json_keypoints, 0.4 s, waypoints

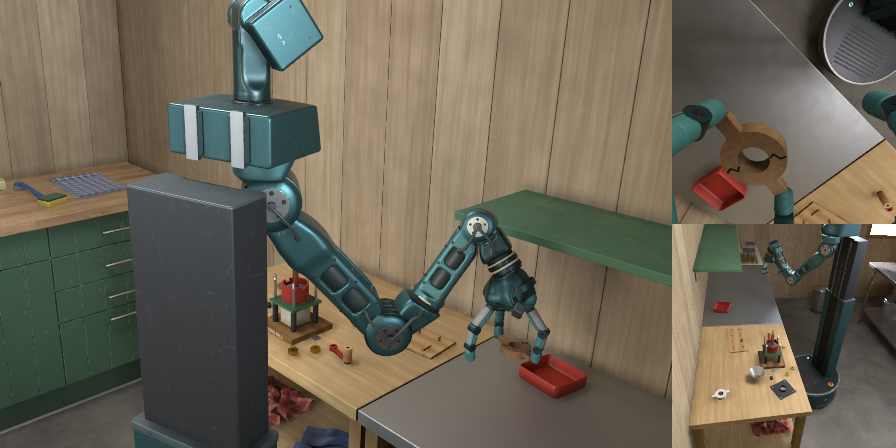R 304 -382 1121, 0 -1 -100, 7 100 -1, 114, tips 0 -61 152, 66 38 150, -51 29 152. Base. Camera -879 -681 1766, 82 47 -33, 50 -86 2
{"arm": {"points": [304.0, -381.6, 1241.1, 299.5, -449.4, 1121.5, 308.5, -315.4, 1120.7], "thumb": [0.0, -61.3, 152.2], "index": [66.2, 38.2, 149.9], "middle": [-50.7, 29.3, 152.4]}, "base": [0.0, 0.0, 0.000]}

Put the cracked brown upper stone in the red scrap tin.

{"arm": {"points": [304.0, -381.1, 1135.6, 300.1, -441.1, 1015.9, 308.0, -322.4, 1015.2], "thumb": [0.0, -53.3, 152.2], "index": [66.4, 38.6, 149.8], "middle": [-41.2, 24.0, 151.6]}}
